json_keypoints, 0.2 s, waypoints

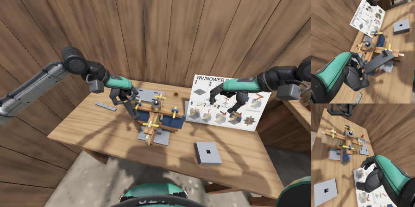R 381 -281 291, 0 0 -100, 76 64 0, 50, tips 15 14 124, 24 79 125, 6 79 125, -10 40 66, -22 39 59. L 441 102 271, 0 6 -100, -53 85 5, 14, tips 18 -26 108, 20 -65 109, 6 -45 63, -10 -43 56, -22 -42 51. Base. Head -3 41. Camera 123 -5 591, 68 -4 -73, -6 -100 1
{"right": {"points": [381.4, -281.5, 411.3, 354.6, -303.5, 291.2, 408.1, -258.4, 291.4], "thumb": [14.7, 14.4, 124.0], "index": [23.8, 79.3, 125.2], "middle": [6.1, 79.3, 124.9], "ring": [-9.7, 39.8, 66.0], "little": [-21.5, 39.2, 59.3]}, "left": {"points": [441.2, 94.8, 391.2, 432.0, 116.7, 272.3, 450.0, 88.0, 270.5], "thumb": [18.2, -26.1, 108.0], "index": [20.2, -65.5, 109.1], "middle": [6.3, -44.7, 62.6], "ring": [-10.0, -42.7, 55.7], "little": [-21.9, -41.6, 50.7]}, "base": [0.0, 0.0, 0.000], "head": [-0.059, 0.724]}

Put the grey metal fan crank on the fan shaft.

{"right": {"points": [381.1, -281.7, 411.4, 354.4, -303.6, 291.3, 407.8, -258.6, 291.5], "thumb": [14.8, 14.4, 124.0], "index": [23.8, 79.4, 125.2], "middle": [6.1, 79.4, 124.8], "ring": [-9.8, 39.8, 66.0], "little": [-21.3, 39.3, 59.4]}, "left": {"points": [445.8, 62.4, 406.1, 437.5, 77.7, 287.0, 450.9, 62.9, 285.8], "thumb": [20.6, -47.2, 96.0], "index": [21.3, -45.9, 96.7], "middle": [6.3, -44.7, 62.5], "ring": [-10.2, -42.4, 56.0], "little": [-21.4, -41.7, 51.0]}}
